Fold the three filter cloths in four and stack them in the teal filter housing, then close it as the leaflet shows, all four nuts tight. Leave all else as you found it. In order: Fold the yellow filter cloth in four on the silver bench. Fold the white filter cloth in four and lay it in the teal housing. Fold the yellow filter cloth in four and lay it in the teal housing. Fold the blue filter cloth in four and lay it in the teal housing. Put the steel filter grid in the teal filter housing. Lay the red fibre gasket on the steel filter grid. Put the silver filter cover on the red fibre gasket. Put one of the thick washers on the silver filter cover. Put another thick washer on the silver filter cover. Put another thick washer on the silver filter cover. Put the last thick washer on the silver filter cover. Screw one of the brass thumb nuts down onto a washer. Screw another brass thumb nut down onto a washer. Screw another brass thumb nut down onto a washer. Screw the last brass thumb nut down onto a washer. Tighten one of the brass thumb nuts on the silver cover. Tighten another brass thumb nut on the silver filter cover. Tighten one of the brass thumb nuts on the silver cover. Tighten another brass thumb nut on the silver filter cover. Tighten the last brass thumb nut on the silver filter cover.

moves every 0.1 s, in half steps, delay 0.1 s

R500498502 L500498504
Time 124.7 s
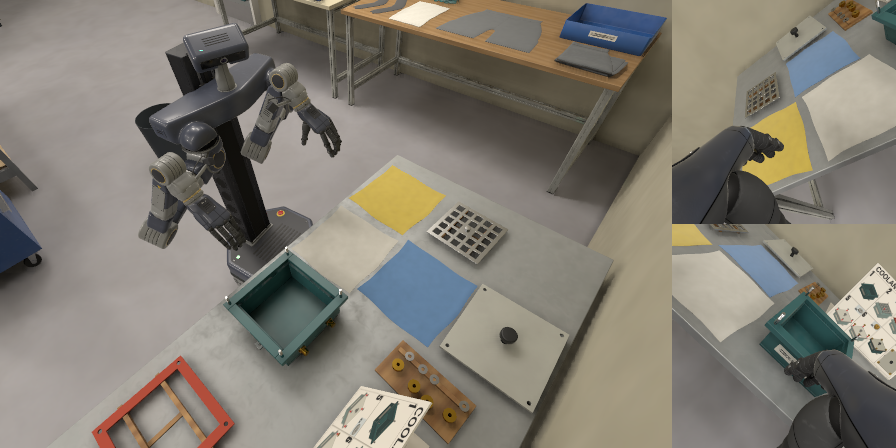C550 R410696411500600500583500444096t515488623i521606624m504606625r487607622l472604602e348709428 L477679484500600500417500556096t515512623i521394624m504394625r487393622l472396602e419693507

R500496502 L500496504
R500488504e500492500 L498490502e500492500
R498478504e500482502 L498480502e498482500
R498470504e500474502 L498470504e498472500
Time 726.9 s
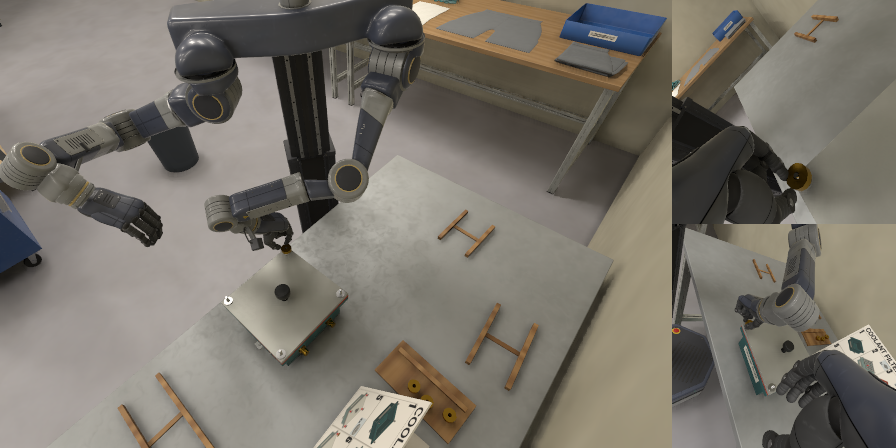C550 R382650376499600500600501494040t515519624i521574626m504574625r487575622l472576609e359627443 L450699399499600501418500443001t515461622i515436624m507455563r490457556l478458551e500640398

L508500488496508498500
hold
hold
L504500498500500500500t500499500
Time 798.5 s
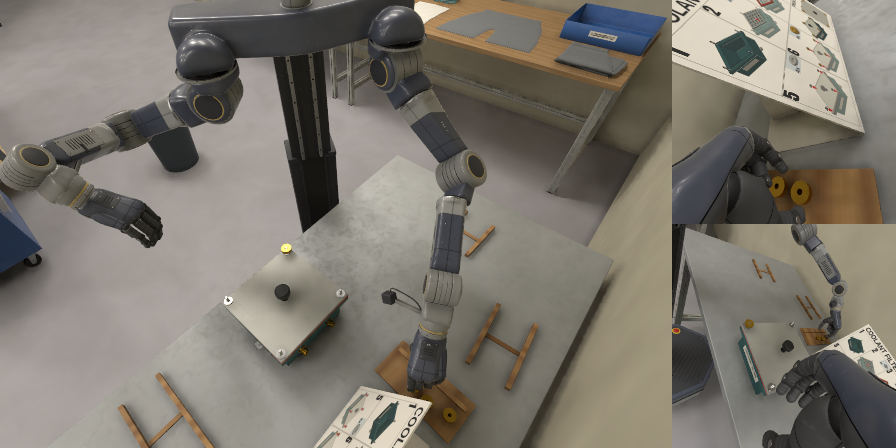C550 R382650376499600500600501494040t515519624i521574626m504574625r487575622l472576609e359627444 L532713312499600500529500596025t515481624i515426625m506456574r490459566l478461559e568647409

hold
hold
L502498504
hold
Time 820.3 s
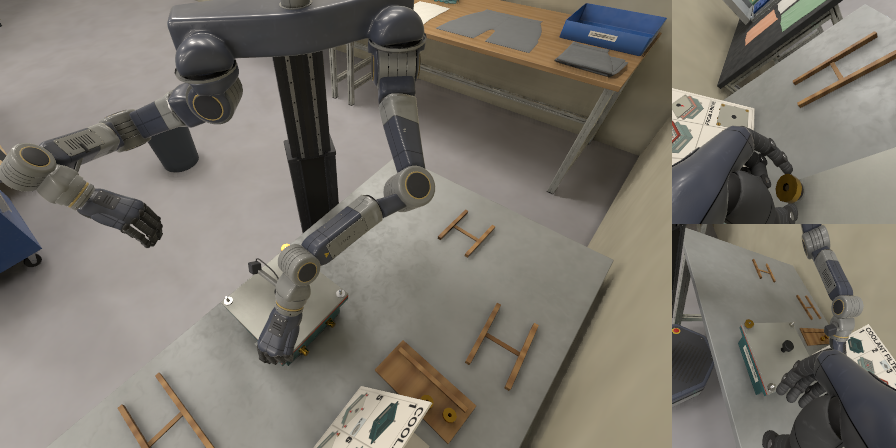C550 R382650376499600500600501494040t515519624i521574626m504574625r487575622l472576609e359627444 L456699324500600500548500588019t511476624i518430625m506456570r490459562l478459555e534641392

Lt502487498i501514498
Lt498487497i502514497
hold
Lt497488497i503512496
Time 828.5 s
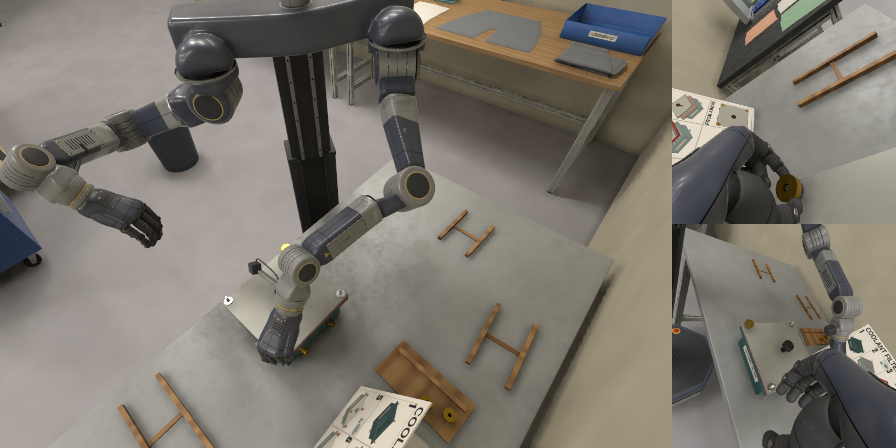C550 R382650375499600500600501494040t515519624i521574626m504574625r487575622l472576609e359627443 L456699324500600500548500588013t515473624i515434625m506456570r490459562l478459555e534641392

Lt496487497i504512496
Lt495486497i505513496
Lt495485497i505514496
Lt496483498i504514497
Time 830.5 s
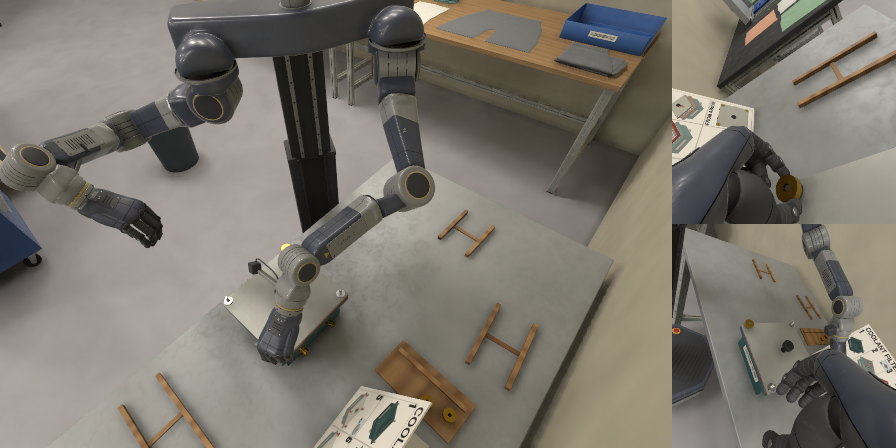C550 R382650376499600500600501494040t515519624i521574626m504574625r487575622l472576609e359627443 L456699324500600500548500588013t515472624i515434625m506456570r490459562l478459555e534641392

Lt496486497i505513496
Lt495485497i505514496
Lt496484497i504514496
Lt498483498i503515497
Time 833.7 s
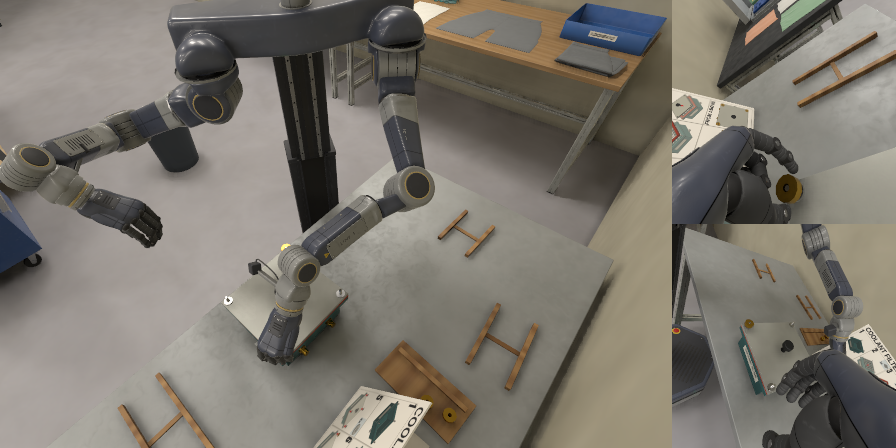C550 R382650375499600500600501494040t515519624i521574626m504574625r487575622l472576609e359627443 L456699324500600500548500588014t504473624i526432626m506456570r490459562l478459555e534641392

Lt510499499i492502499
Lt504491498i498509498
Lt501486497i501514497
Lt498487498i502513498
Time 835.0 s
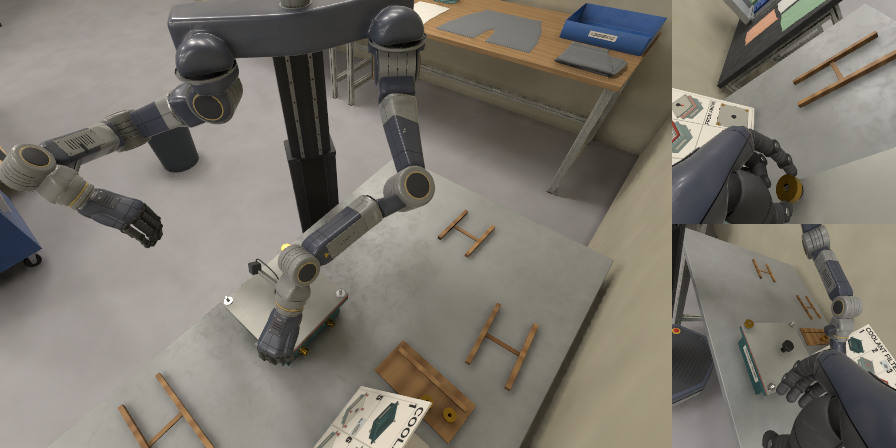C550 R382650375499600500600501494040t515519624i521574626m504574625r487575622l472576609e359627443 L456699324500600500548500588007t503469624i527438625m506456570r490459562l478459555e534641392

Lt496500500i504499500
Lt495502500i504498500
Lt500504500i501496500
Lt507507500i494492500
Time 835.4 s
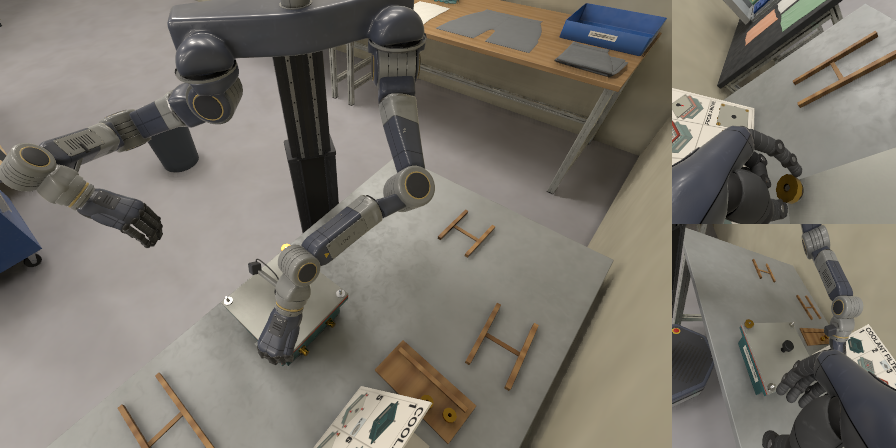C550 R382650375499600500600501494040t515519624i521574626m504574625r487575622l472576609e359627443 L456699324500600500548500588005t497467624i532439626m506456570r490459562l478459555e534641392

Lt514508500i486491500
Lt517507500i484494500
Lt512502499i489499499
Lt506494499i496507499
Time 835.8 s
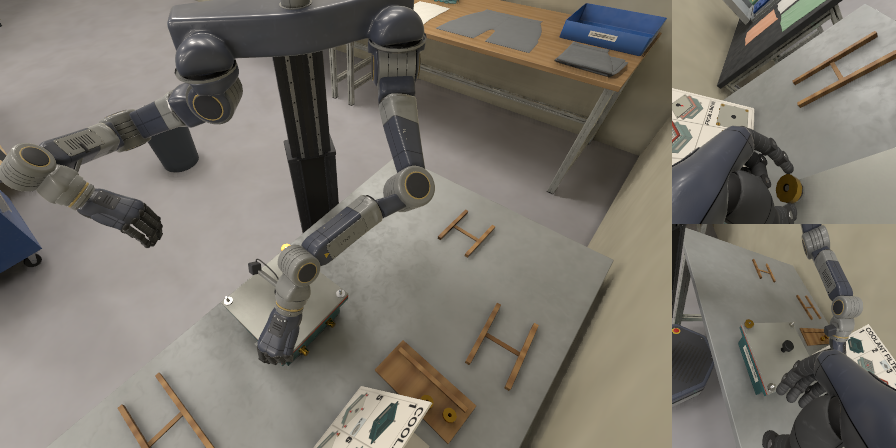C550 R382650376499600500600501494040t515519624i521574626m504574625r487575622l472576609e359627444 L456699324500600500548500588018t510475624i519429626m506456570r490459562l478459555e534641392

Lt502488498i500513498
Lt501486498i502514498
Lt498488497i502512497
Lt497488497
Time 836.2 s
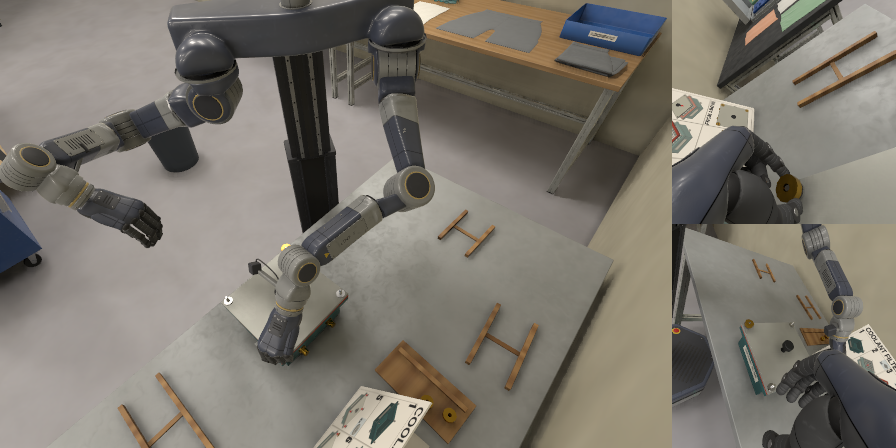C550 R382650376499600500600501494040t515519624i521574626m504574625r487575622l472576609e359627443 L456699324500600500548500588013t516473624i515434626m506456570r490459562l478459555e534641392

Lt496488497i503512497
Lt496487497i505513496
Lt495485497i505513496
Lt496484497i505514496
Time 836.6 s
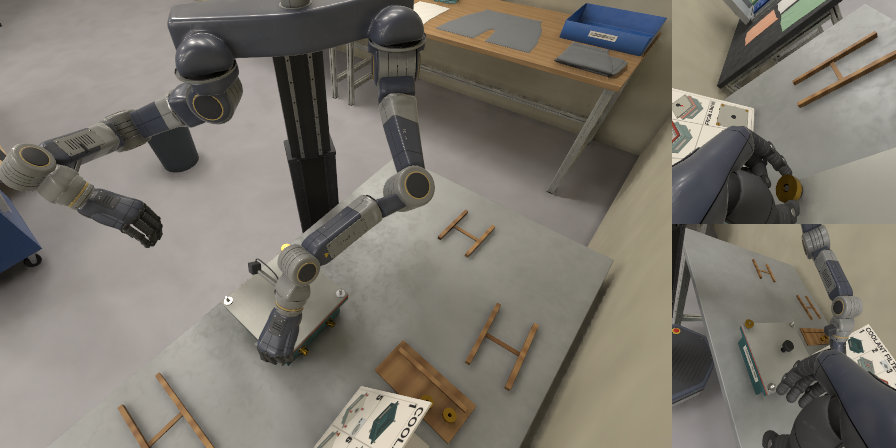C550 R382650376499600500600501494040t515519624i521574626m504574625r487575622l472576609e359627443 L456699324500600500548500588012t511472624i520435625m506456570r490459562l478459555e534641392

Lt497483498i503514497
Li502515497
Lt502484498
Lt496498500i503501500
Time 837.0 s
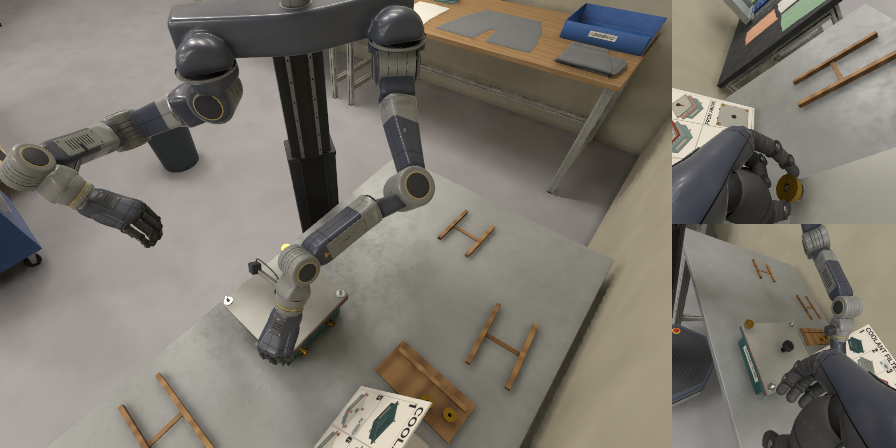C550 R382650376499600500600501494040t515519624i521574626m504574625r487575622l472576609e359627443 L456699324500600500548500588006t502468624i528439626m506456570r490459562l478459555e534641392

Lt495501500i504498500
Lt497503500i503496500
Lt503506500i497493500
Lt511509500i489491500
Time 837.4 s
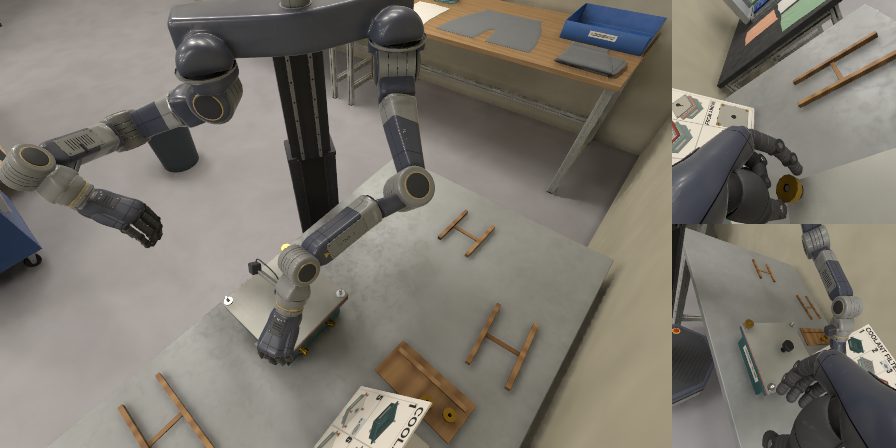C550 R382650375499600500600501494040t515519624i521574626m504574625r487575622l472576609e359627443 L456699324500600500548500588006t497468624i532438626m506456570r490459562l478459555e534641392

Lt517508500i484493500
Lt515504499i487497499
Lt509497499i493504499
Lt503490498i499510498
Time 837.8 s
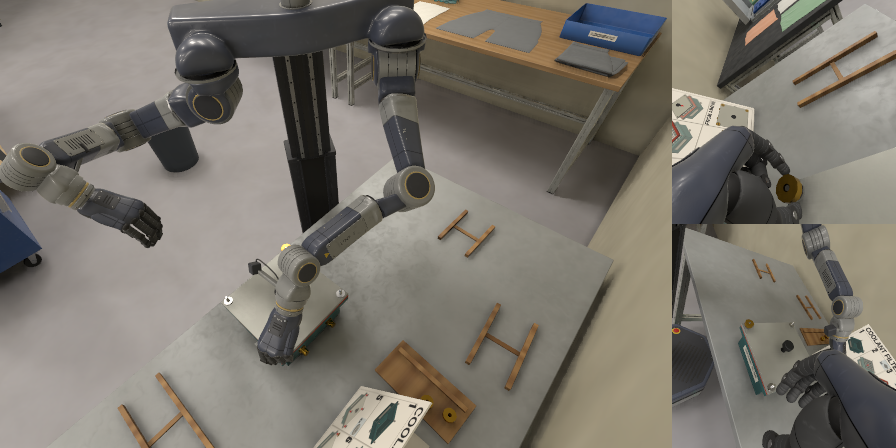C550 R382650376499600500600501494040t515519624i521574626m504574625r487575622l472576609e359627444 L456699324500600500548500588018t515476624i516430625m506456570r490459562l478459555e534641392

Lt501486498i501514498
Lt498488498i502513498
Li502512497
Lt497488497i503512497
Lt496487497i504513497
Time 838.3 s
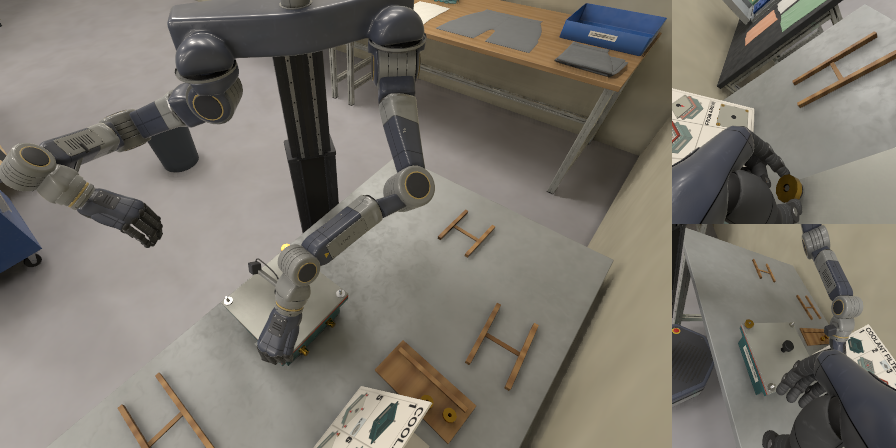C550 R382650376499600500600501494040t515519624i521574626m504574625r487575622l472576609e359627443 L456699324500600500548500588013t515473624i515434626m506456570r490459562l478459555e534641392

L502500504t495485497i505513497
Lt495484497i505514496
Lt497484497i505515496
Lt499483498i503515496
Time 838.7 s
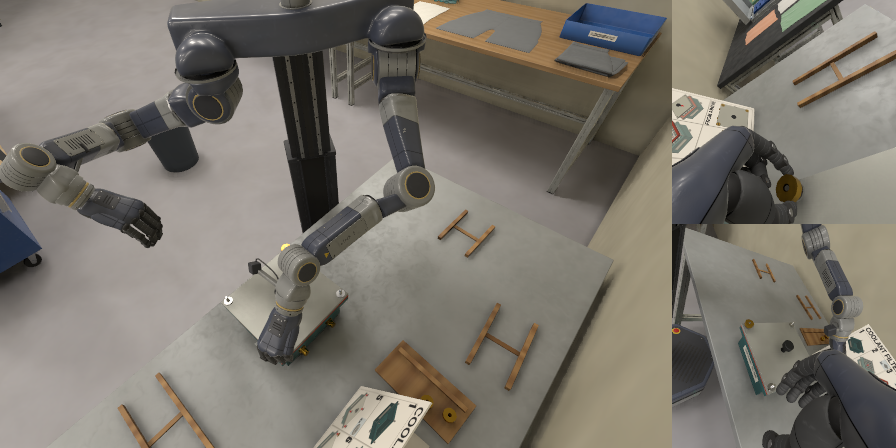C550 R382650376499600500600501494040t515519624i521574626m504574625r487575622l472576609e359627443 L456699324500600500548500588011t507471624i522435626m506456570r490459562l478459555e534641392

Lt501484498i500515496
Lt497497500i503502500
Lt496501500i504499500
Lt496502500i504497500
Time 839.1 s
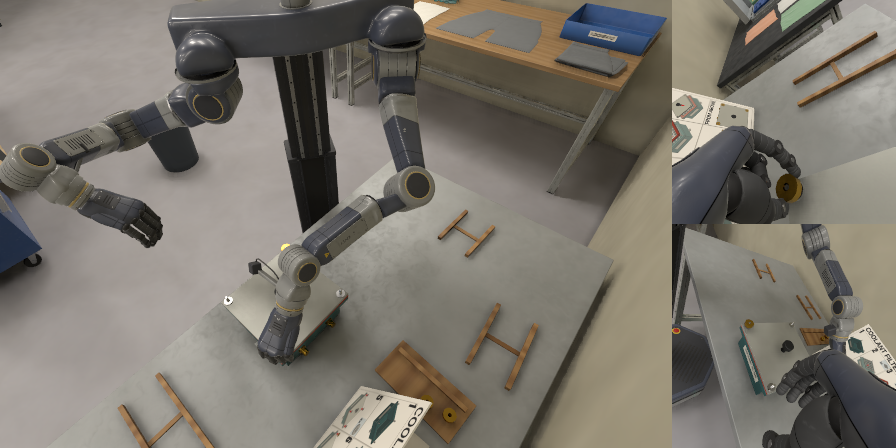C550 R382650376499600500600501494040t515519624i521574626m504574625r487575622l472576609e359627443 L456699324500600500548500588003t500466624i530440625m506456570r490459562l478459555e534641392

Lt501505500i500495500
Lt508508500i492492500
Lt515509500i485492500
Lt516506500i484494500
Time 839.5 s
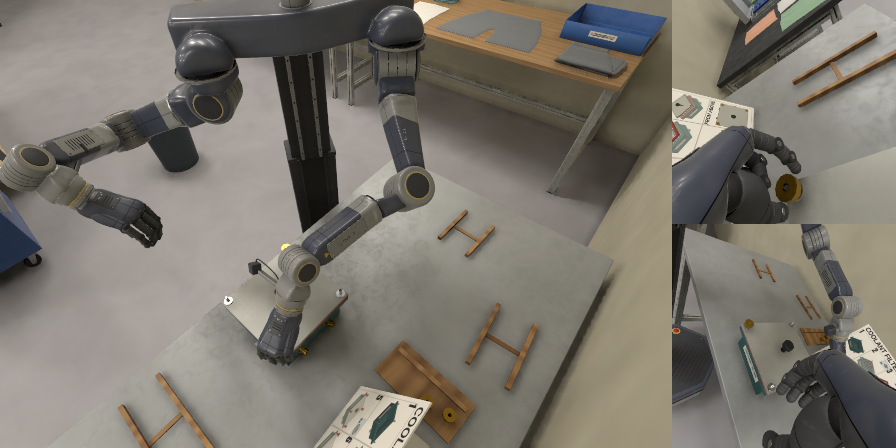C550 R382650375499600500600501494040t515519624i521574626m504574625r487575622l472576609e359627443 L456699324500600500548500588009t498469624i532436625m506456570r490459562l478459555e534642392

Lt511500499i490500499
Lt505493499i497508499
Lt502487498i501514498
Lt498487498i502514498
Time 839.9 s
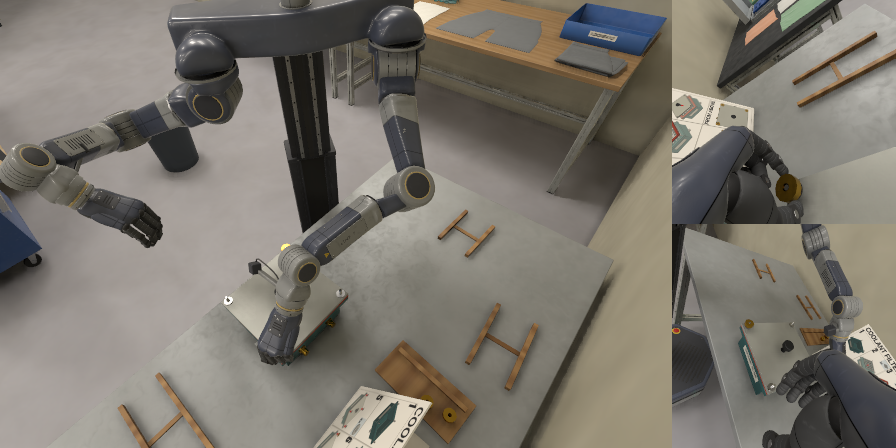C550 R382650376499600500600501494040t515519624i521574626m504574625r487575622l472576609e359627444 L456699324500600500548500588016t516474624i515431625m506456570r490459562l478459555e534642392

Lt498488497
Lt497488497i503512497
Lt497487497i504513496
Lt496487497i505513496
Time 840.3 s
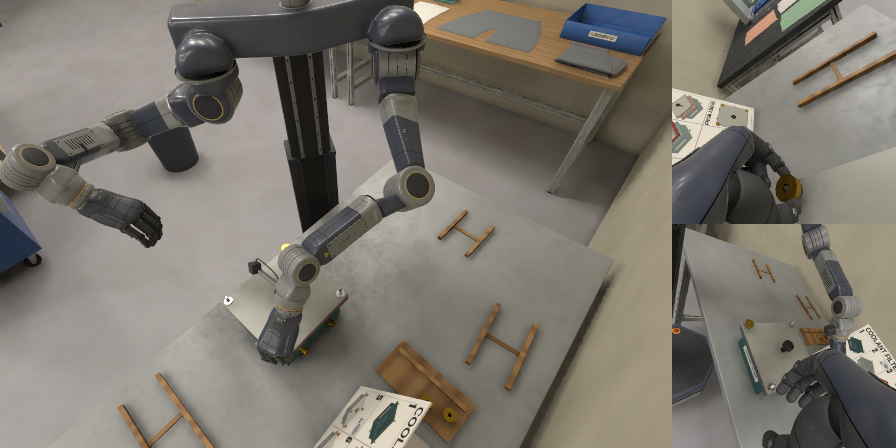C550 R382650376499600500600501494040t515519624i521574626m504574625r487575622l472576609e359627443 L456699324500600500548500588013t514472624i516434626m506456570r490459562l478459555e534641392

Lt496485497i505514496
Lt496484497i504514496
Lt498483498i503515497
Lt500483498i501515497
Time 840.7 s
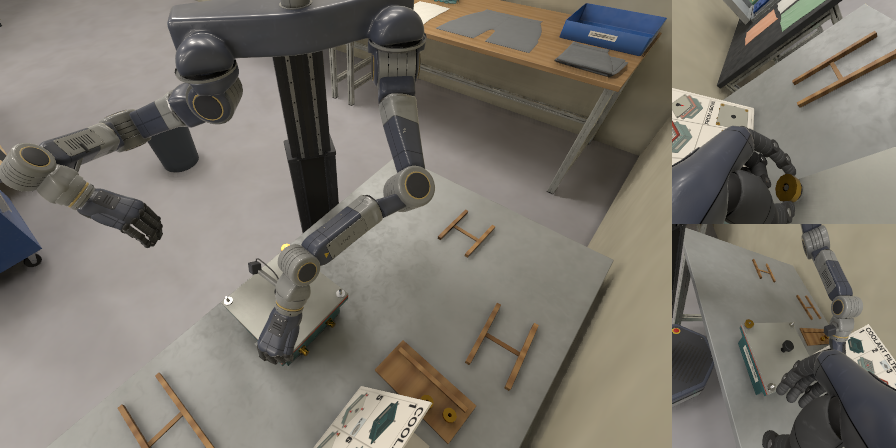C550 R382650376499600500600501494040t515519624i521574626m504574625r487575622l472576609e359627443 L456699324500600500548500588009t505470624i525436625m506456570r490459562l478459555e534642392

Lt496496500i504504500
Lt496499500i504500500
L502500500t495501500i504498500
Lt498502499i501496499
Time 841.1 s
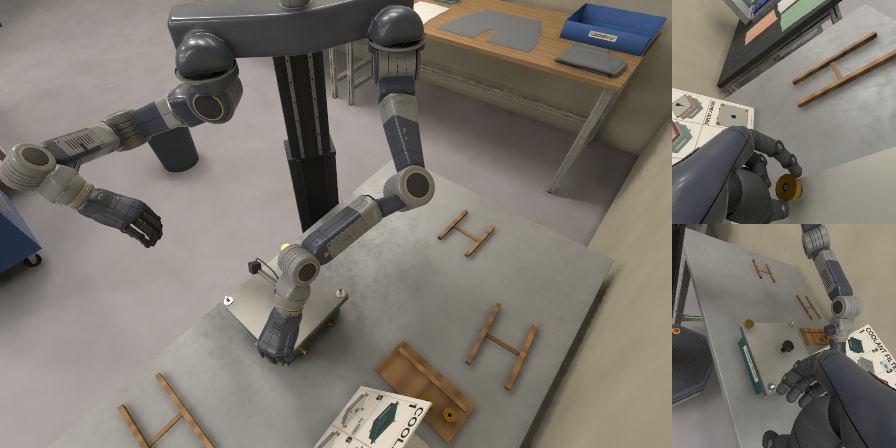C550 R382650376499600500600501494040t515519624i521574626m504574625r487575622l472576609e359627443 L456699324500600500548500588005t499468624i531440626m506456570r490459562l478459555e534641392

Lt505506499i495493499
Lt513509500i487491500
Lt517508500i484493500
Lt513503500i488498500
